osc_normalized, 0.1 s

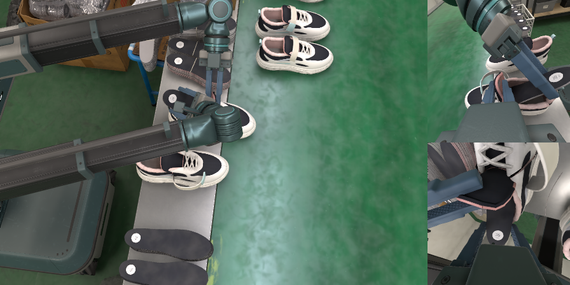R 633 237 118, -59 49 -64, -29 -87 -40, 52. L 728 240 122, 4 -78 -62, -100 0 -6, 14. Camera 789 -225 1087, -4 34 -94, 99 12 0

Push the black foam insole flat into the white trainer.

[0.002, 0.002, 0.001, 0.000, 0.000, 0.000, -0.60, 0.000, 0.000, 0.000, 0.000, 0.000, 0.000, 0.76]
